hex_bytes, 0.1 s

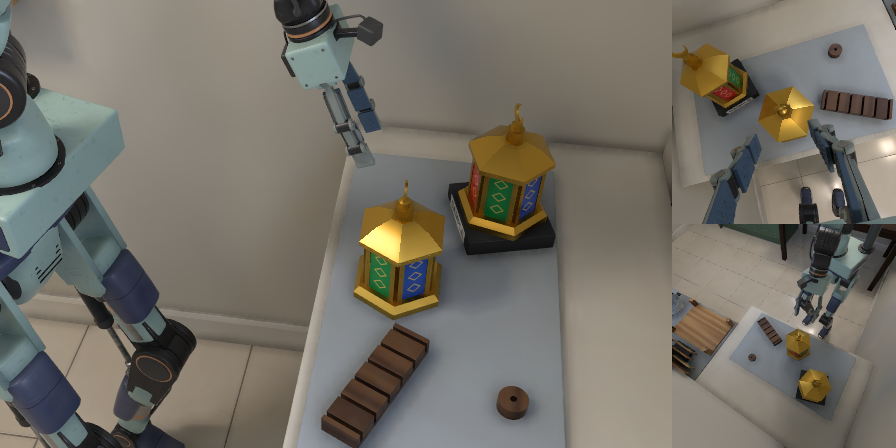R 43 761 934, 40 92 -6, -16 0 -99, 67. Base. Camera 1073, 0 71 71, 100 0 0

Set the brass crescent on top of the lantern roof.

done
